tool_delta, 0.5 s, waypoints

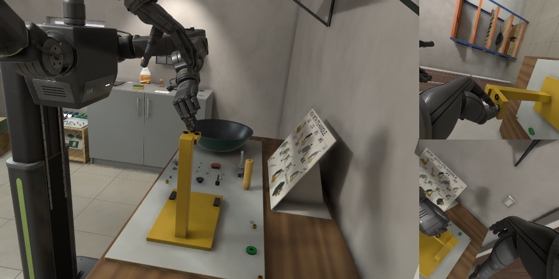R -79 74 646, 0 100 0, 99 0 -15, 81, tips 13 -10 103, 18 89 104, 3 90 105, -11 90 102, -24 88 86. L -26 232 759, 44 86 -27, 36 11 93, 0, tips 12 -31 104, 14 -47 106, 5 -37 58, -8 -34 51, -18 -33 46. Base. Camera 538, 3 33 94, 100 -8 0

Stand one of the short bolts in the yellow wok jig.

R500500500 L500500500500500500505t500505500i499495500m500500503r500500503l500500501 B500500500
